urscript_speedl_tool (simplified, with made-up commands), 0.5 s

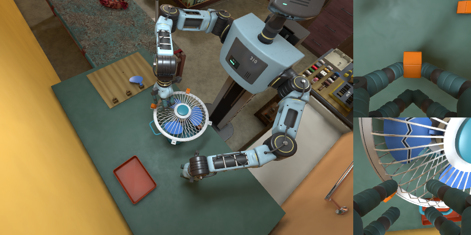R 11 693 406, -2 99 -14, 60 -10 -79, 31, tips 18 -24 131, 19 24 131, -19 23 131, -19 -23 131. L 158 861 115, 0 100 1, 97 0 -25, 12, tips 18 14 129, 19 -14 130, -19 -3 130, -19 6 130. Base. Camera 971, 10 89 43, 99 -11 0

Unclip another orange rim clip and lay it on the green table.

right: speedl(in_tool([-0.063, -0.074, 0.016, 0.22, 0.07, 1.31]), a=5)
right: rq_move(184)
right: set_thumb([0.000, 0.000, 0.000])
right: set_index([0.000, 0.000, 0.000])
right: set_middle([0.000, 0.000, 0.000])
right: set_ring([0.000, 0.000, 0.000])
left: speedl(in_tool([-0.008, 0.010, 0.136, 0.00, 0.00, 0.00]), a=5)
left: rq_move(255)
left: set_thumb([0.000, 0.000, 0.000])
left: set_index([0.000, 0.000, 0.000])
left: set_middle([0.000, 0.000, 0.000])
left: set_ring([0.000, 0.000, 0.000])
set_base([0.000, 0.000, 0.000])
